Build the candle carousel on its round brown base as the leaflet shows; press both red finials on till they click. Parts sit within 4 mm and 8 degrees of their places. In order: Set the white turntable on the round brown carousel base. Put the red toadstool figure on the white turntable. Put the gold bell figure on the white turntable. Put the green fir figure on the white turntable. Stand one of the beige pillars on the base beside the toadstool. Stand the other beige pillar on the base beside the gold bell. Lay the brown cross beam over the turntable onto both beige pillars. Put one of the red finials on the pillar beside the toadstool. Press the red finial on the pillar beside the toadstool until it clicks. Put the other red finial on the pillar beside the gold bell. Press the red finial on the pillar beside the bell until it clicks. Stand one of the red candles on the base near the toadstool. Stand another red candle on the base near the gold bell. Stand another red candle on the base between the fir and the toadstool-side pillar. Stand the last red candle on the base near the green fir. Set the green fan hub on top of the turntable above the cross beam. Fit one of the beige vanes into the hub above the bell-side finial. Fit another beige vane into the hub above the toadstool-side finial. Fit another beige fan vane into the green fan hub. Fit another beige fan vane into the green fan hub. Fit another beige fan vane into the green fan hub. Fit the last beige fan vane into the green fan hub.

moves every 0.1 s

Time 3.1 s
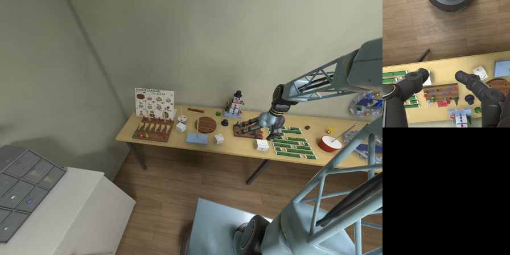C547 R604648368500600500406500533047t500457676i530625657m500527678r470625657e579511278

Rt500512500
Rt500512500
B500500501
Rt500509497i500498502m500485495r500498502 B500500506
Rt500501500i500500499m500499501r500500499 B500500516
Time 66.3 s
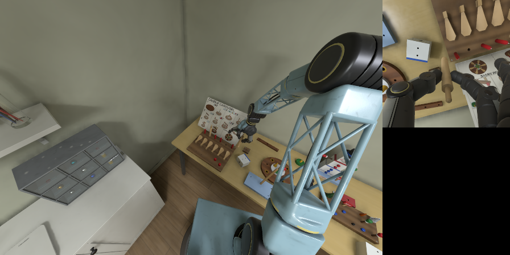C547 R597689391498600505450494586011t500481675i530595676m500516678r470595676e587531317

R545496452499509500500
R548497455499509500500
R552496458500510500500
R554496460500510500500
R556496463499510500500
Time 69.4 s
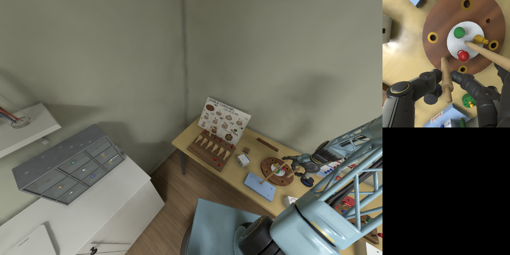C547 R680713343500600506494494600011t500482675i530595676m500516678r470595676e635545298

hold
Rt500507498m500489496
Rt500499500m500499500
Rm500501500
Rt500499500
Rt500499500m500501500
hold
Rt500495500i500502499m500505500r500502499
Rt500490500i500515492m500509500r500515492
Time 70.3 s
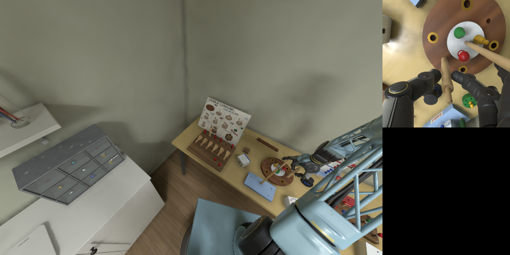C547 R680713343500600506494494600020t500478676i530596676m500520678r470595676e635545298

Rt500491500i500520489r500517491
Rt500495500i500520488m500505500r500517490
Ri500516489m500501500r500515489
Ri500511491r500513490
R500496500r500510492
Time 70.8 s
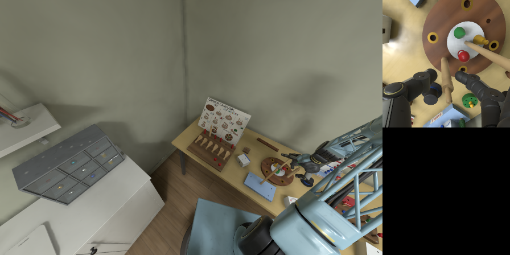C547 R680713343500600506494494600032t500471676i530622660m500527678r470620660e635545298

R500488499
R500476498i500502498r500503498
R499465497
R499460498
R498461499
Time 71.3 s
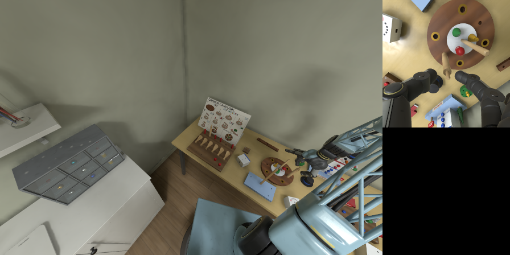C547 R680699342500600507494493600032t500471676i530624657m500527678r470625657e629537293

R491466504
R480473513500499500500
R466479524500498500500
R454485533500497500500
R447490538499495500500
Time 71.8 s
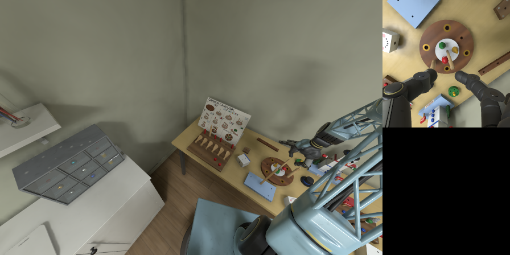C547 R664685353500600507491493599032t500471676i530624657m500527678r470624657e615528292

R445494540499493500500
R445497541500492501500
R446499540500492501500e476499521
R446499540500492500500e475501522
R445499541500492500500
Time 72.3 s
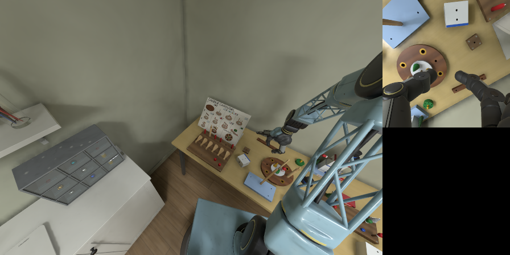C547 R635684374500600506476494597032t500471676i530624657m500527678r470624657e602527303

R445499540500492500500
R446499540500492501500
R445500541500492500500
R446500540500492500500
R446499540500492500500
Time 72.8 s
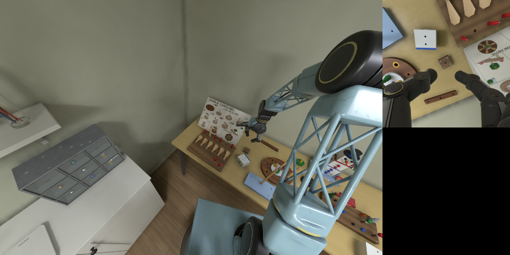C547 R609684393499600505464495593032t500471676i530624657m500527678r470624657e590529314

R446499540500491501500
R445499540500491500500
R445499540501492500500
R445500540501492500500
R447500540500492500500
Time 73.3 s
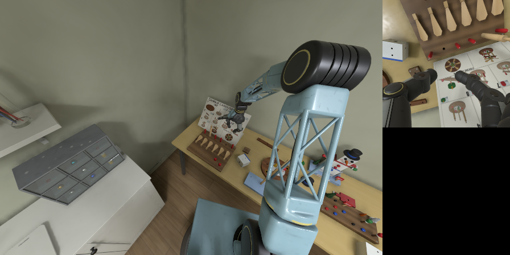C547 R577684417498600504448495586032t500471676i530624657m500527678r470624657e579536326

R447502540500493500500
R445504540501494501500
R448509538501495501500
R453514535501496500500
R464520527
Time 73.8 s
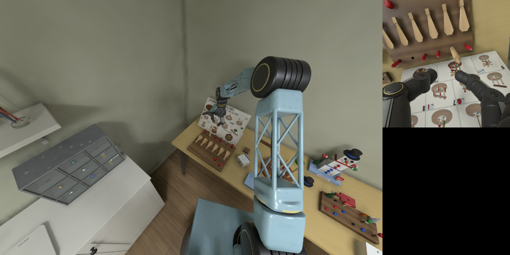C547 R550688436498600504441496580032t500471676i530625657m500527678r470624657e567548340

R477525517501499500500
R491529508
R498533504
R500533501
R499529500
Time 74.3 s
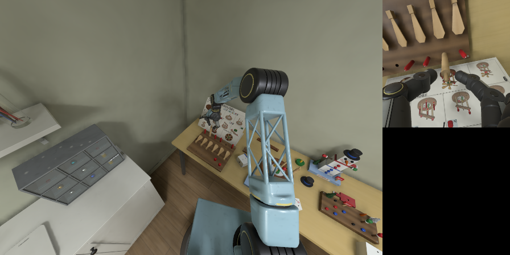C547 R546704440498600504440496580032t500471676i530625657m500527678r470624657e563560349

R500521500
R500514500
R500508500
hold
hold
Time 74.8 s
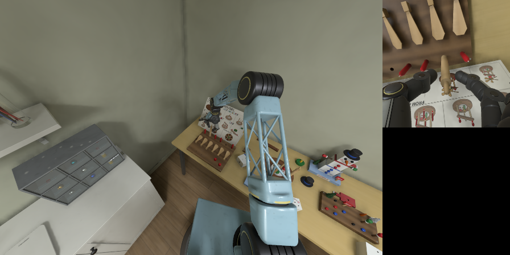C547 R546710440498600504440495580032t500471676i530625657m500527678r470624657e563563352

hold
R500506500t500503500m500496500
R500511500t500504500m500494500
R500510499t500504500
R500503499500499500500t500504500m500494500
Rt500504500m500494500
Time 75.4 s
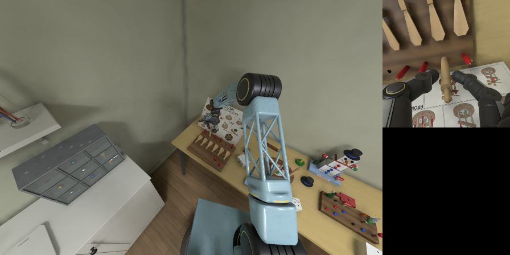C547 R546713440498600504440495580023t500475676i530625657m500521678r470624657e563565353

R500499500t500504500m500494500
Rt500504501m500494500
Rt500504500m500494499
Rt500502499m500495498
Rt500507497i500495505m500487494r500497502
